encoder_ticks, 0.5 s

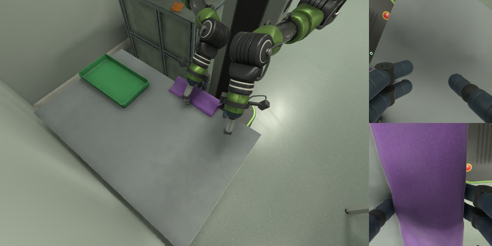R joints -55 -11 102 -36 -67 -118, 336 28 14, 4 0 -100, -100 -1 -4, 61, tips 0 -44 145, 12 34 147, -12 34 147. L joints -9 -18 119 -23 -68 -144, 407 206 87, 0 0 -100, 91 42 0, 38, tips 0 28 146, 12 -27 147, -12 -27 146. Torso joints 705. Base. Camera 730 287 619, -39 -30 -87, -62 78 0
1426,1918,3204,1635,1285,704,61,0,-44,145,12,34,147,-12,34,147,1940,1847,3405,1789,1270,413,38,0,28,146,12,-27,147,-12,-27,146,705,0,0,2048

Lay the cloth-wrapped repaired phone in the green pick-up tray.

1460,1936,3203,1701,1262,645,43,0,-44,145,12,27,147,-12,26,147,1940,1848,3405,1789,1270,413,39,0,28,146,12,-27,147,-12,-27,146,705,0,0,2048
